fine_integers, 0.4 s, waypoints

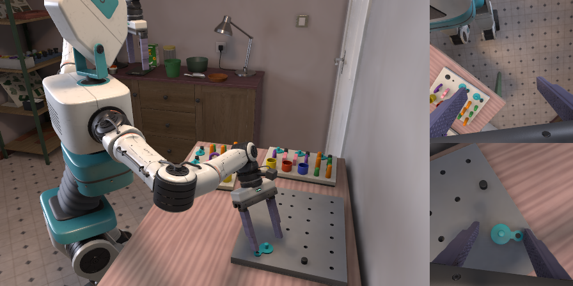R 339 -556 856, 1 -45 -89, -100 -1 0, 81. L 309 209 1214, 0 0 -100, 0 100 0, 128. Camera -212 -1112 1555, 50 74 -45, 83 -56 0
33885,-55617,85619,19751,-19493,4747,8064,30869,20856,121365,9,-31415,46,12800

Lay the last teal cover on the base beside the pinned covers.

33896,-55632,84273,19748,-19496,4748,2983,30870,20854,121362,31,-31415,46,12800
